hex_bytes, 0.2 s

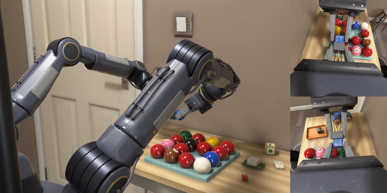R 131 365 1142, -59 68 44, 61 0 80, 34. L 98 368 1167, 62 63 -47, -60 0 -80, 31. Base. Camera 492, 0 25 97, 100 1 0

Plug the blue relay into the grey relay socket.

80B8018167F68087F974880C7FF80D800800800FFF800800800
